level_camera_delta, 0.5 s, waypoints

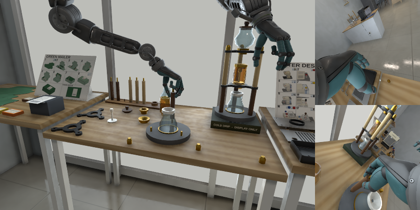R 73 239 873, 5 100 -2, 100 -5 -5, 14, tips 16 32 124, 23 60 125, 6 61 125, -10 43 56. L 362 72 646, -1 100 0, -45 0 89, 69, tips 15 -5 125, 24 -89 126, 6 -89 125, -10 -40 66. Base. Camera 1146, 0 32 95, 100 -1 0

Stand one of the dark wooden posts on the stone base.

R500503500500500499486t502519494i498491497m499490496r500499501 L500500500500500500499t500500500i500500500m500499500r500500500 B500500500
